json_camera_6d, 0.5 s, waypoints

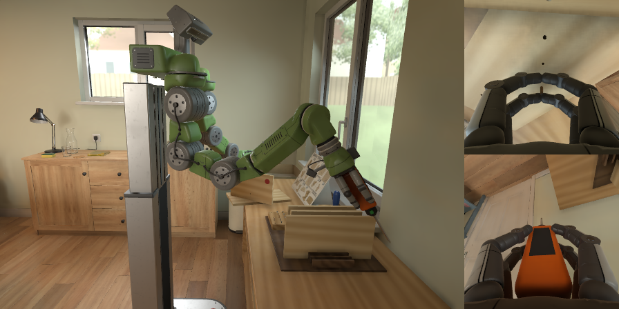R 346 118 713, 52 85 -3, 35 -19 92, 28, tips 18 -21 144, 18 23 145, -18 27 146, -18 -24 145. L 173 244 1758, 0 97 24, -86 -12 49, 0, tips 19 6 131, 18 -6 131, -18 -6 131, -18 6 132. Base. Camera 1362, 1 -98 -20
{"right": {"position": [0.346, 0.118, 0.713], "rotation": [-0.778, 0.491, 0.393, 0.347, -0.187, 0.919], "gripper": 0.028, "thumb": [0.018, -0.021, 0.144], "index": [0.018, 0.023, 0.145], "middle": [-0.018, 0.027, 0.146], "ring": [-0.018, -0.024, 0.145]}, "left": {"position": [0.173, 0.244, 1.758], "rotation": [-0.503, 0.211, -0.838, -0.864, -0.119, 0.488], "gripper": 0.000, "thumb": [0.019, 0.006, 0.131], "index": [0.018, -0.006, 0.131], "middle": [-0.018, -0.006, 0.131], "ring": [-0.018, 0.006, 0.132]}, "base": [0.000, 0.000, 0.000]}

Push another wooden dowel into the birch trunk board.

{"right": {"position": [0.345, 0.117, 0.712], "rotation": [-0.777, 0.491, 0.394, 0.347, -0.188, 0.919], "gripper": 0.014, "thumb": [0.018, 0.014, 0.125], "index": [0.022, -0.027, 0.112], "middle": [-0.014, -0.025, 0.116], "ring": [-0.014, 0.025, 0.115]}, "left": {"position": [0.173, 0.258, 1.761], "rotation": [-0.502, 0.211, -0.839, -0.865, -0.118, 0.488], "gripper": 0.000, "thumb": [0.019, 0.005, 0.129], "index": [0.018, -0.002, 0.128], "middle": [-0.018, -0.003, 0.129], "ring": [-0.018, 0.002, 0.128]}, "base": [0.000, 0.000, 0.000]}
